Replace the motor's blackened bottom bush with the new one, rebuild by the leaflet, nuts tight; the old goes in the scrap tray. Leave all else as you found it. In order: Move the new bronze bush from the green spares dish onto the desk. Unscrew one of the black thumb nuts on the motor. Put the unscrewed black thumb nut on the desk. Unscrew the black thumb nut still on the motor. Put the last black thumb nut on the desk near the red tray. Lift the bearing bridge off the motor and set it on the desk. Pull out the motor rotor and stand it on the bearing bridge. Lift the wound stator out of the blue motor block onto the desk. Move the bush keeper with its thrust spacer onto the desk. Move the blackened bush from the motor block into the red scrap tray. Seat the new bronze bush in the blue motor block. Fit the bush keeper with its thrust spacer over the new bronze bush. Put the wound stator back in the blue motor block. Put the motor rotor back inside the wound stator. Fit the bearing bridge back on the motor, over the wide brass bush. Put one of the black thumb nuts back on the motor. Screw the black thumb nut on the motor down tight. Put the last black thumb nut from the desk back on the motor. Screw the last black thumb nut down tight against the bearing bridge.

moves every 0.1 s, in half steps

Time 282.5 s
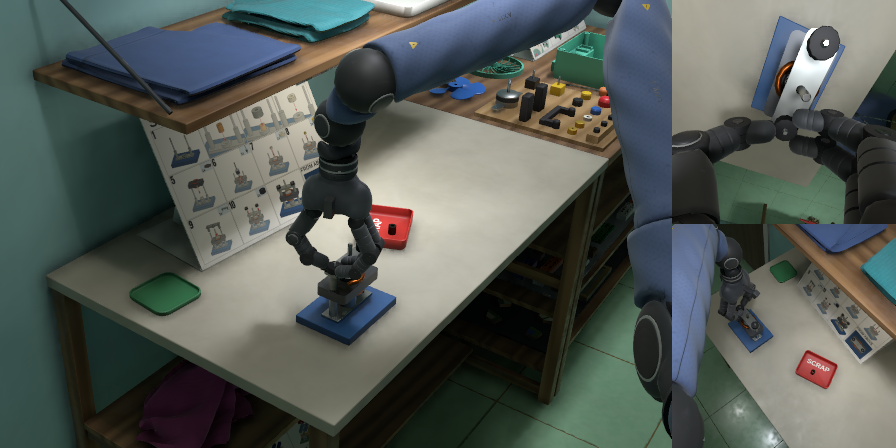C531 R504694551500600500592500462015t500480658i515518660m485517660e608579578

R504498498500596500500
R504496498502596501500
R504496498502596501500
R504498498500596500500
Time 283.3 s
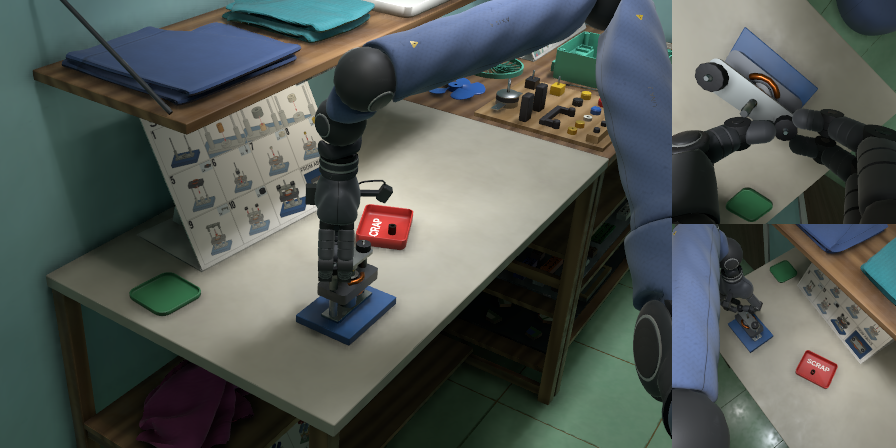C531 R504694552500600500498500400015t500480658i515518660m485517660e608585583

hold
Rt500509496i500492496m500493496
Rt500502499i500498499m500498499
Rt500499500i500501500m500501500
Rt500497500i500503500m500503500
hold
R502498497
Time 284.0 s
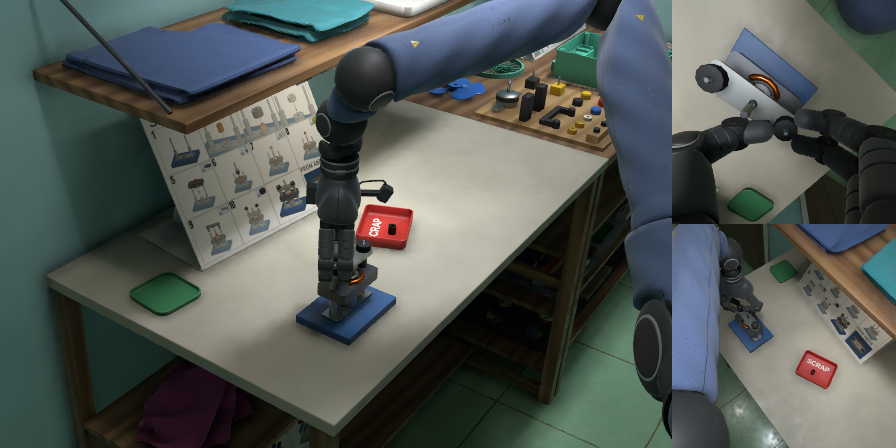C531 R505694552500600500498500400020t500477658i515520660m485519660e608585583

Rm500501500
hold
R501496498502488501500
R501496498502454501500
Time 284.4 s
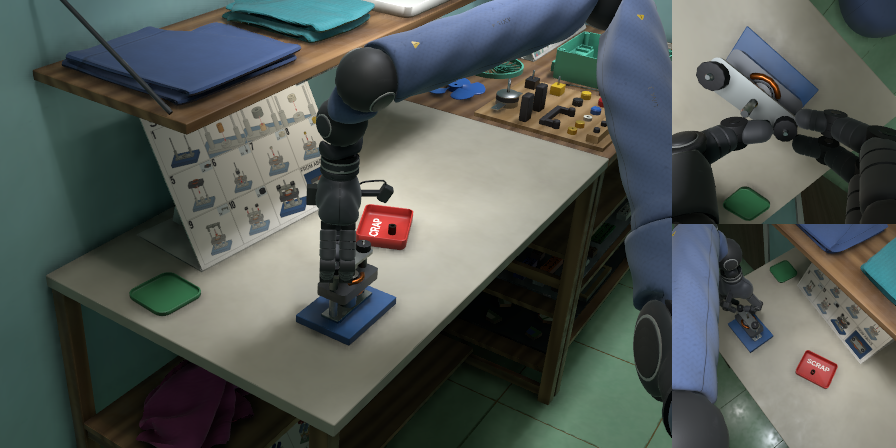C531 R505694552500600500506500400021t500477658i515521660m485520660e608585583

R502496497500420500500i500501500m500501500
R501498498500406500500
R501498498502406501500
R500496497502406501500
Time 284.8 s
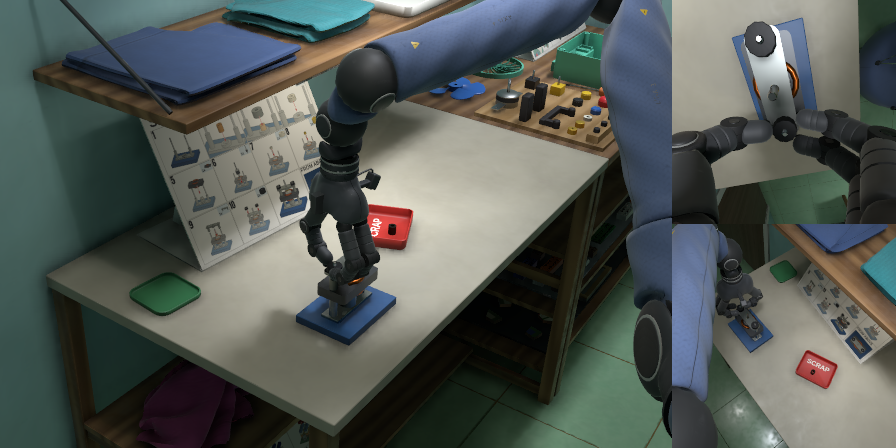C531 R505695552500600500568500427022t500477658i515521660m485521660e609582580

R501496496503404500500
R501496496502406501500
R502496497500406500500t500501501
R503496500500422500500i500495500m500495500
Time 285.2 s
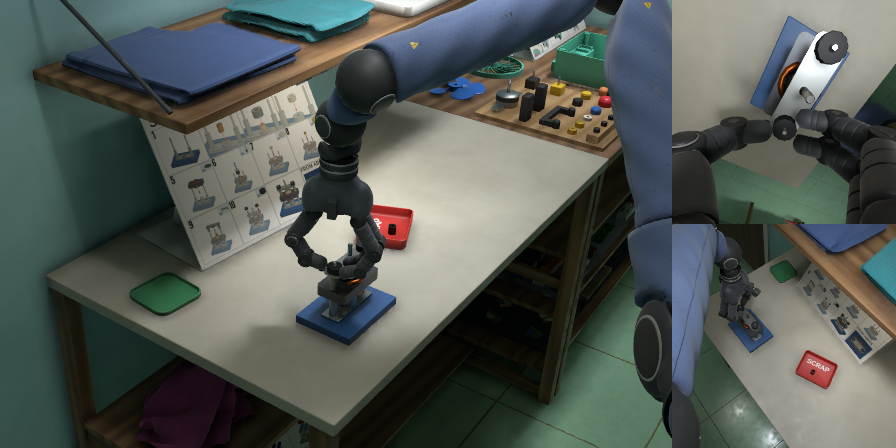C531 R504694551500600500599500488022t500477659i515521660m485521660e608577577

R501496498502460501500
Ri500495500m500495500
R501498498500500500500t500503498i500499498m500499498
R503498500t500508496i500496497m500497497
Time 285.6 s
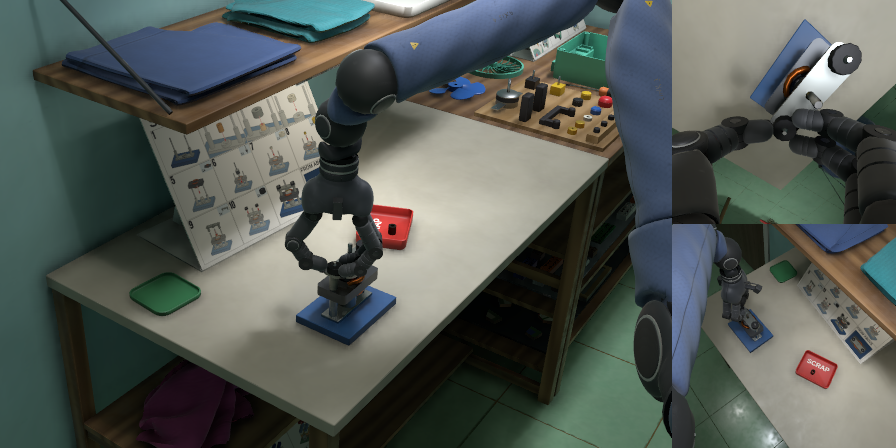C531 R504695551500600500600500498017t500478658i515517660m485517660e608576576

Rt500511494i500494496m500494496
Ri500493497m500493497
R502496497500518500500t500512494i500491496m500491496
R503496500500556500500t500513493i500490495m500490495
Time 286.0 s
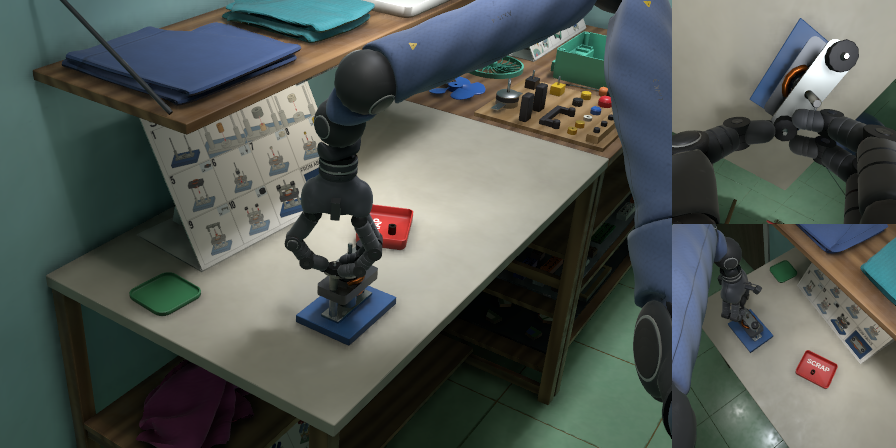C531 R504695551500600500599500488015t500480658i515517660m485517660e608576576

R503496500499584502500
R503496500500596503500t500514493i500488494m500488494
R503496500502596501500
R504496498500596500500
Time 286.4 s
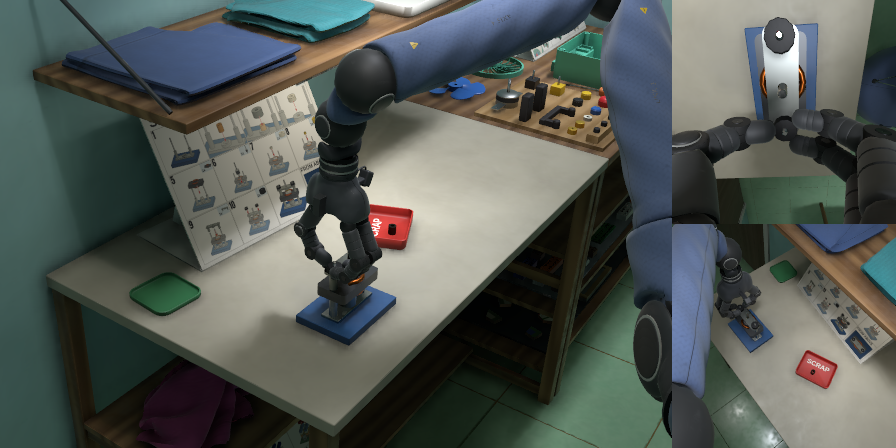C531 R504695551500600501568500427015t500480658i515517660m485517660e608581579

R504496498499596502500
R504496498499596502500
R504496498500596500500
R504496498500570500500
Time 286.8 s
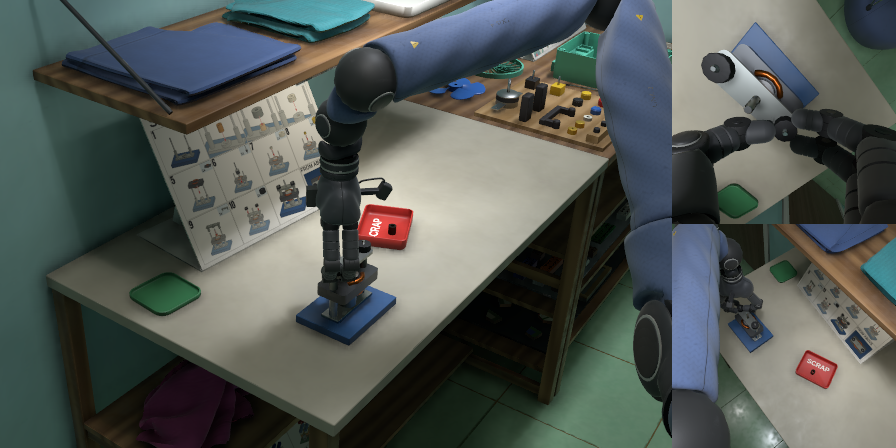C531 R505695552500600500505500400015t500480658i515517660m485517660e608585583

R502496497502532501500
hold
hold
R501496498500500500500
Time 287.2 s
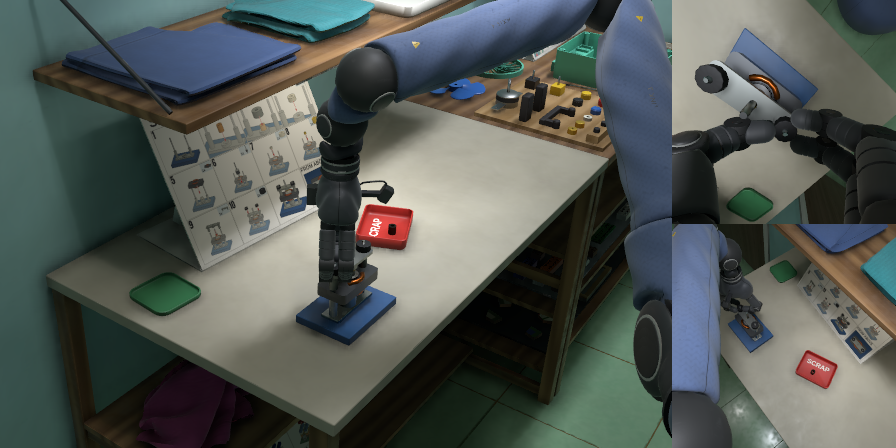C531 R505694552500600500498500400015t500480658i515516660m485518660e608586584

hold
hold
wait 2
R502498497502510501500e500486490
R502498497502518501500e502470478
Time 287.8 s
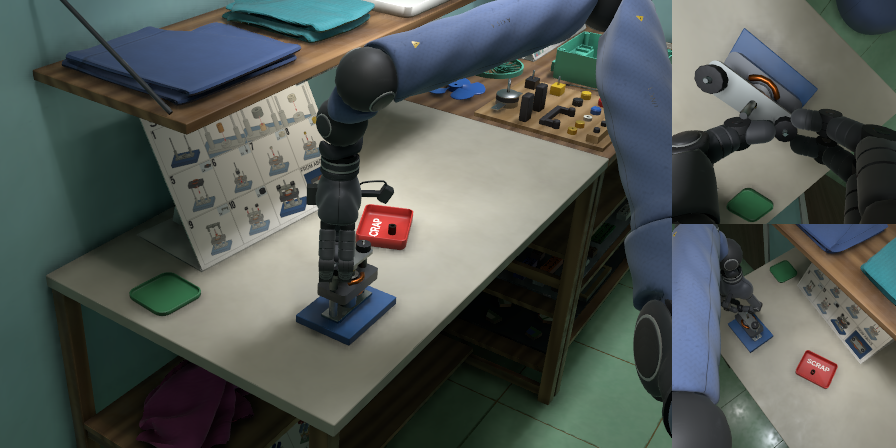C531 R505694552500600500496500400015t500480658i515516660m485518660e608585583

hold
hold
R501496498500502500500
Rt500513494i500491495m500486493
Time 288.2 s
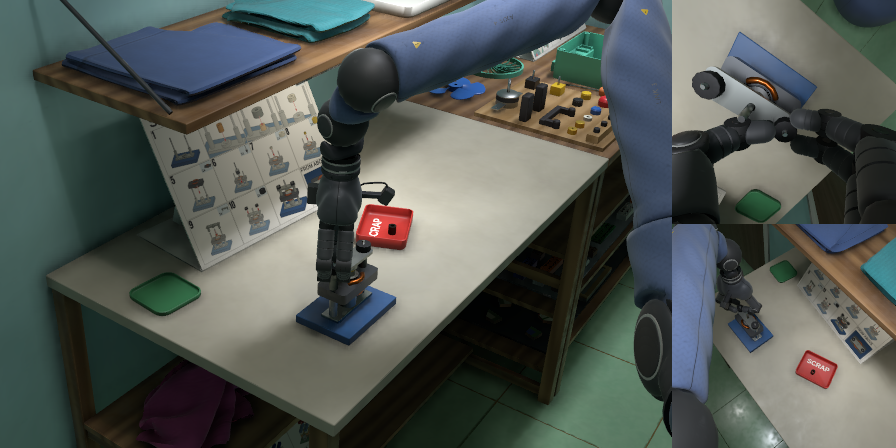C531 R505694552500600500491500400014t500480658i515515660m485518660e609582581

Rt500510496i500493496m500489495
Rt500503499i500498499m500496499
Rt500499500i500501500m500501500
Rt500498500i500502500m500502500
Rt500497500i500503500m500503500
R501498498
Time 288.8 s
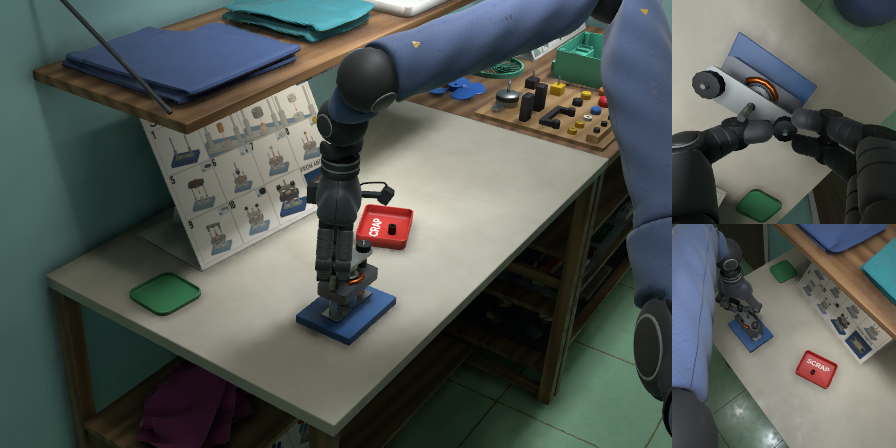C531 R505694552500600500490500400019t500477658i515517660m485520661e609582581

hold
hold
R501496498500494500500t500501500i500503500m500501499
R501496498500460500500
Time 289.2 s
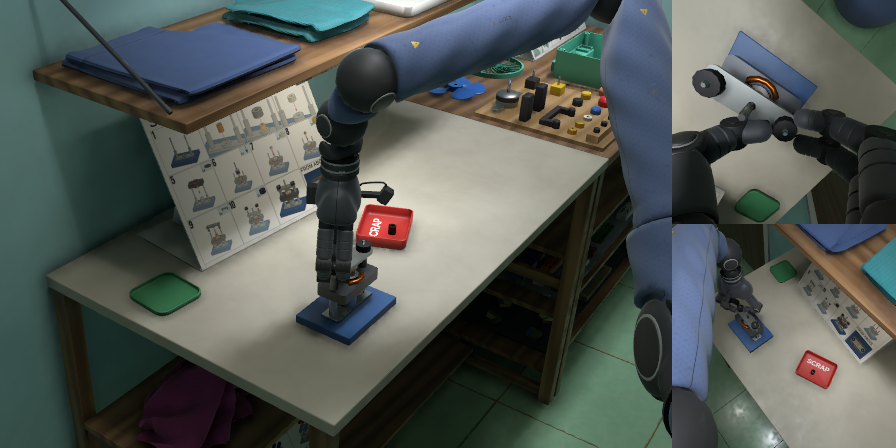C531 R505694552500600500496500400021t500477658i515520660m485521660e608582581

R502498497500424500500
R502498497502408501500e501480483
R500496497502406501500
R500494497502404501500
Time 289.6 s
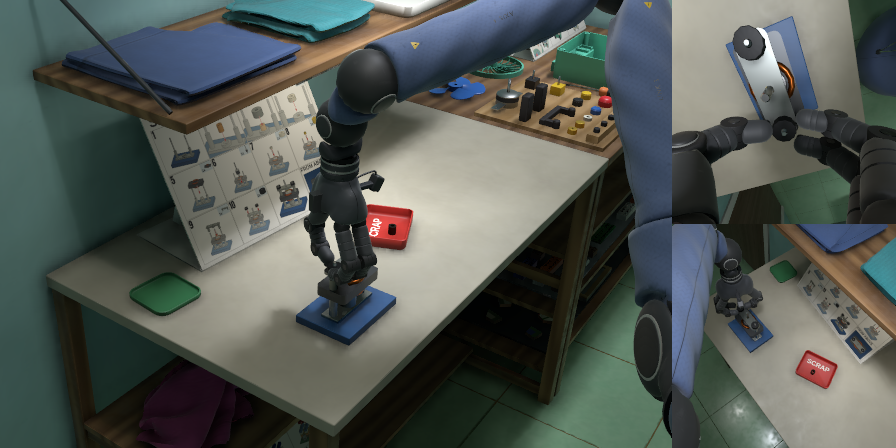C531 R505694551500600500559500419022t500477658i515521660m485522660e609577577

R501496498500402500500t500501500
R502498497500400500500
R502498497502402501500
R502496497502408501500i500495500m500496500
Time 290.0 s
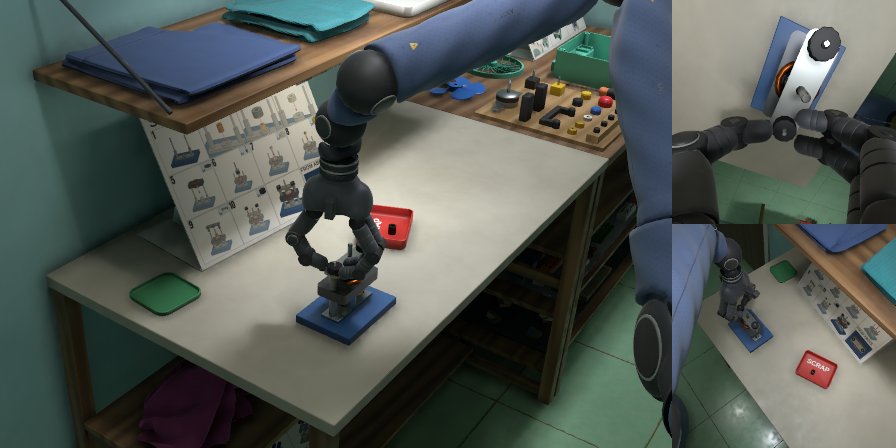C531 R505695551500600500598500480022t500477659i515521660m485522660e609573573

R501496498500442500500m500495500
R500496497500480500500i500495500m500495500
Rt500502499i500499499m500500499
R501496498502500501500t500506497i500497497m500498498
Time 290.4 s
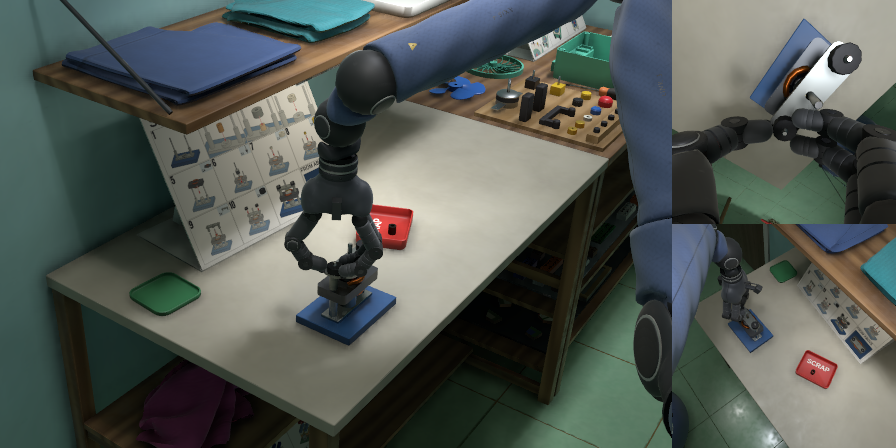C531 R504695551500600500600500497018t500477658i515517660m485518660e608571571

Rt500510496i500494496m500495497
hold
Rt500508496i500493497m500494497
R502496497t500508496m500493497
R502496497500516500500t500510495i500491496m500492496
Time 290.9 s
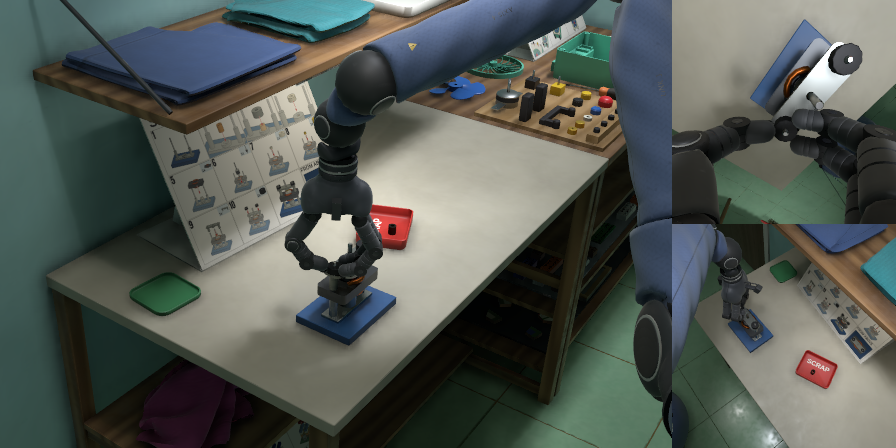C531 R504695551500600501600500496015t500479658i515517660m485518659e608571571

R502496497500544500500i500490496m500491496
R502496497499562502500t500512494i500489495m500490495
R502496497499570502500t500513494m500488495
R502496494500562500500t500514493i500491494m500486493
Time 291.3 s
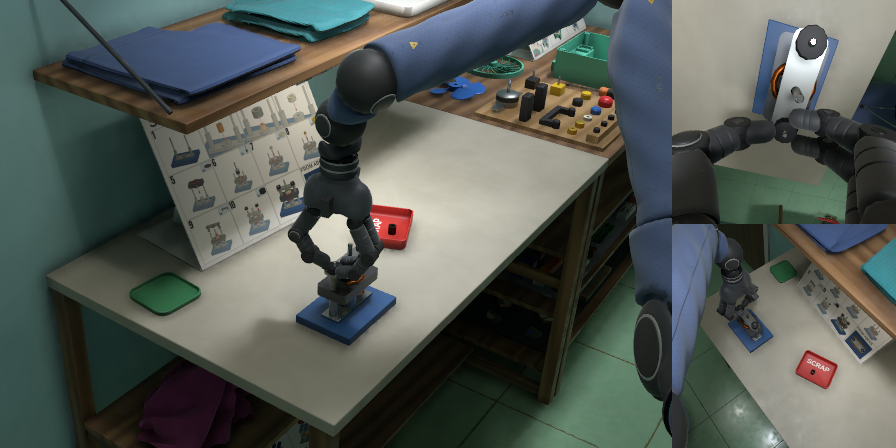C531 R505695552500600500589500454014t500480658i515514660m485519660e609574574

R502496494500544500500
R501496498500492500500t500513493
hold
hold
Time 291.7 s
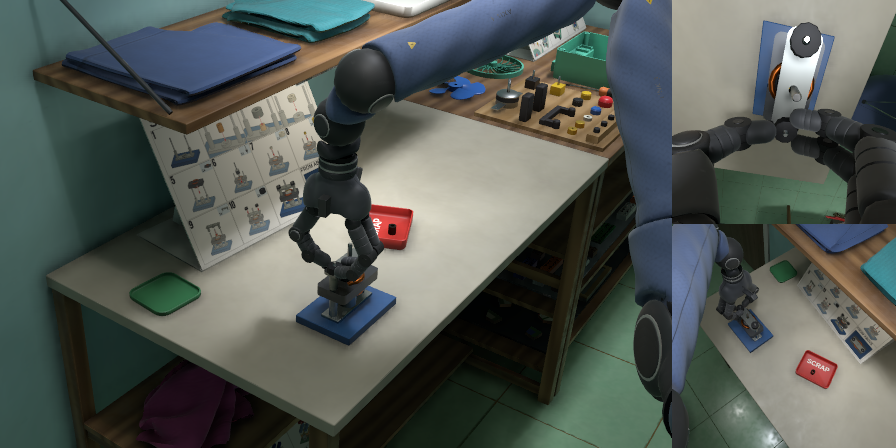C531 R504694552501600500588499453014t500481658i515515660m485519660e608575574

hold
hold
R502496497502516501500t500511495i500491495m500487494
R502496497502528501500t500508497i500493496m500489495
R502496497500522500500t500509496m500488494
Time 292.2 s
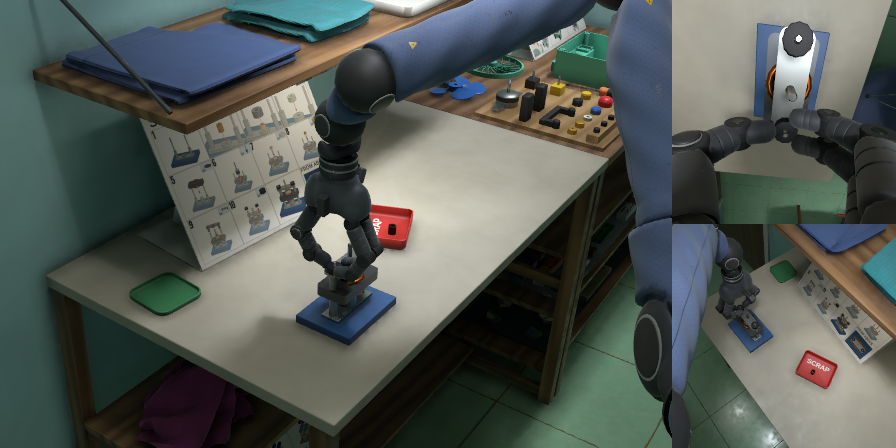C531 R505694552500600500583500444014t500480658i515514660m485519660e608575575

Rt500511495i500493495m500487493
Rt500512494i500492495m500486492
Rm500485492
Rt500509495i500494496m500489494
Rt500503499i500498499m500496499
Rt500499500i500501500m500501500
Rt500498500i500502500m500502500
Rt500497500i500504500m500504500
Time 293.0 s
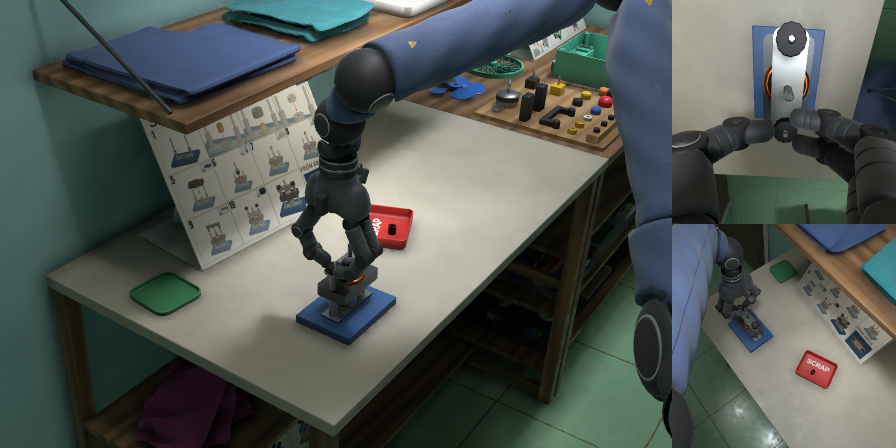C531 R505694552501600500581499441017t500478658i515515660m485520661e608575575

Rt500497500i500504500m500504500
Rt500497500m500502500
R501498498i500504500
Rt500500501i500504500
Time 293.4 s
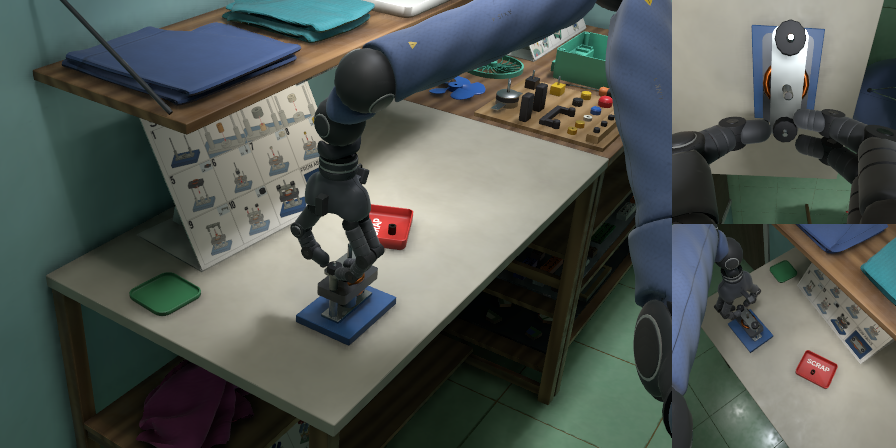C531 R505694552501600500581499441024t500475658i515519660m485523661e608576575

hold
Rt500501500
hold
hold
R501480498t500492500i500508500m500507500
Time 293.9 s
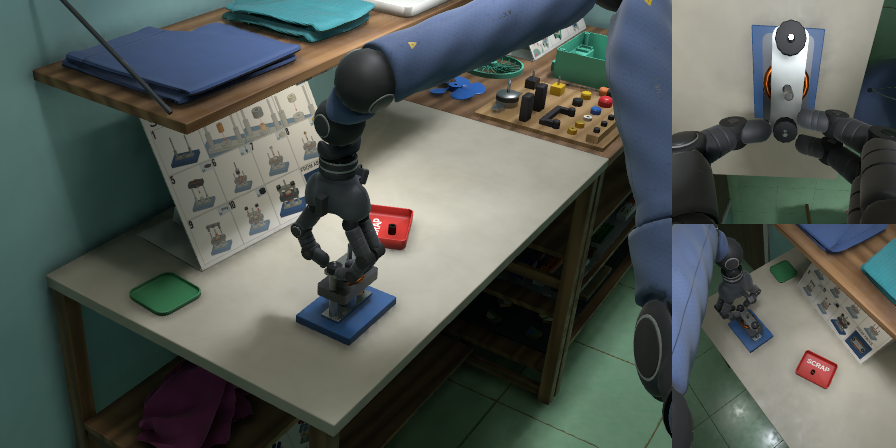C531 R505694552501600500581499441025t500476659i515522660m485523661e608576575

R501462498t500487503i500517506m500516506
R506440502t500484512i500522516m500521516
R511426509t500485516
R522418524
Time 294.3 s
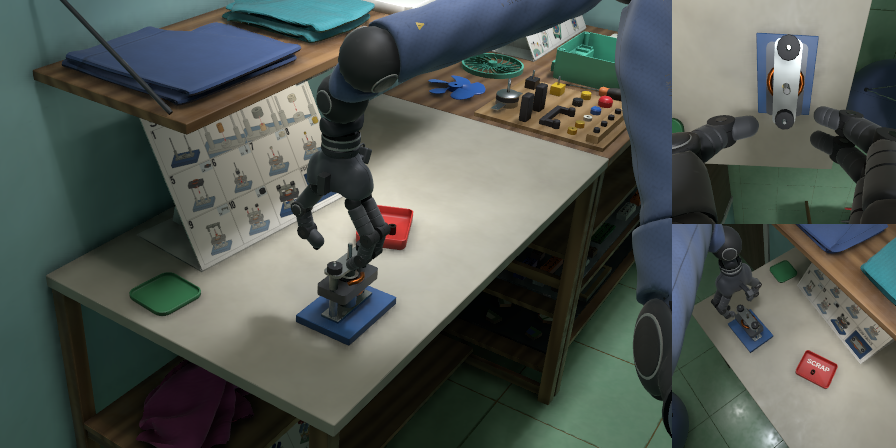C531 R505683553500600500581500441063t500458670i515544674m485544674e613571571

R532420540t500496505
R541428555
R548440563
R548454563t500499499
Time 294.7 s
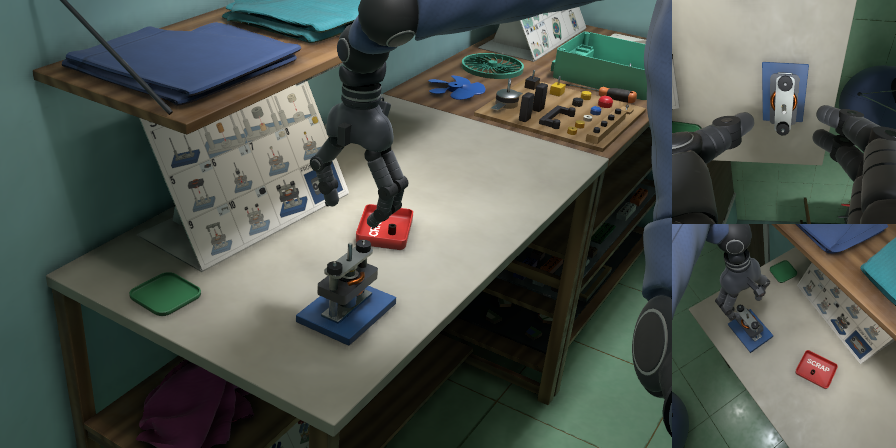C531 R513668564500600499581500441069t500454675i515546676m485546677e625567567

R544464557t500499500
R532472543
R522478527
R511488511503500500500
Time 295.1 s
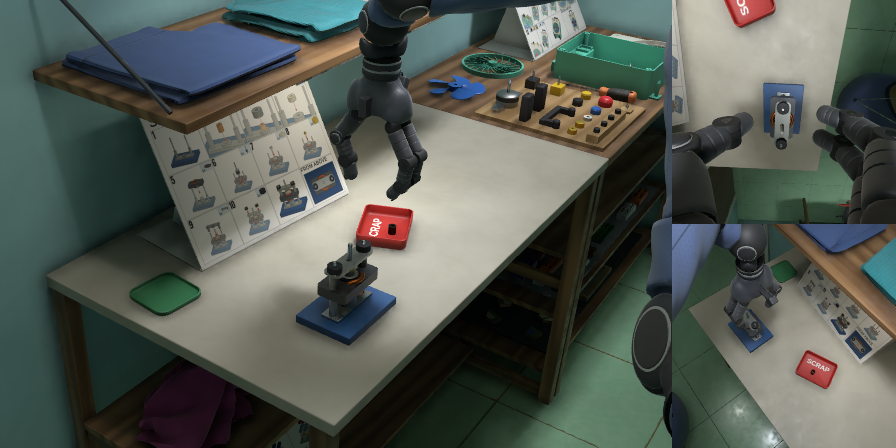C531 R521662574500600499581499441070t500453675i515546676m485546677e632565565

hold
hold
R501496498
hold
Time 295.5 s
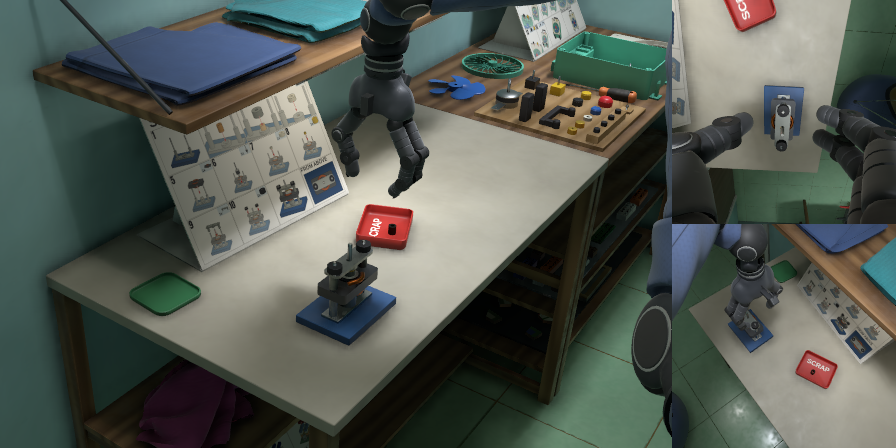C531 R521662574500600500581500441070t500453675i515546676m485546677e632565564

hold
R504496498
hold
hold
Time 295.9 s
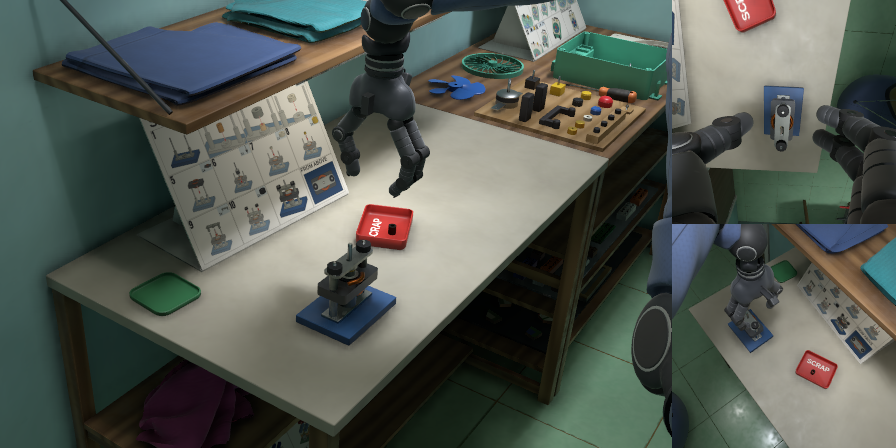C531 R521662574500600500581500441070t500453675i515546676m485546677e632565564

hold
hold
hold
hold
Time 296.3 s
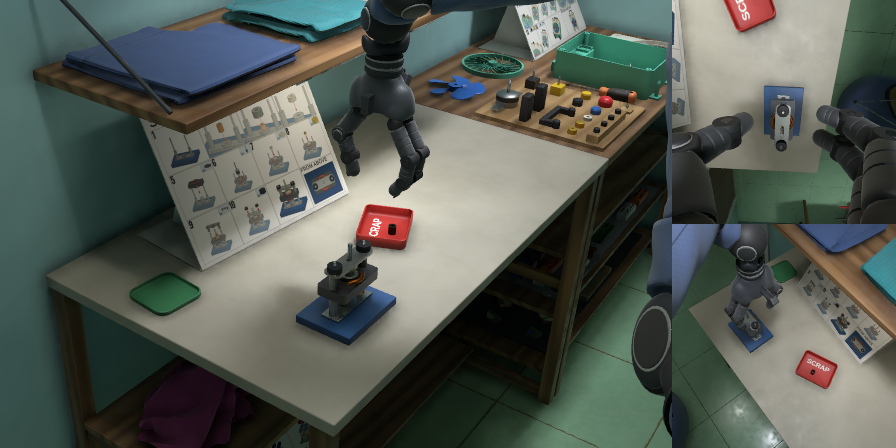C531 R521662574500600500581500441070t500453675i515546676m485546677e632565564

hold
hold
hold
hold
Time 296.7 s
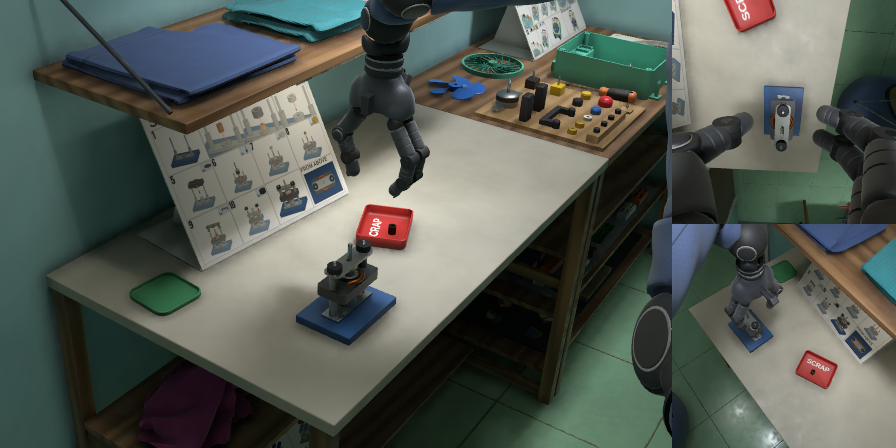C531 R521662574500600500581500441070t500453675i515546676m485546677e632565564

done
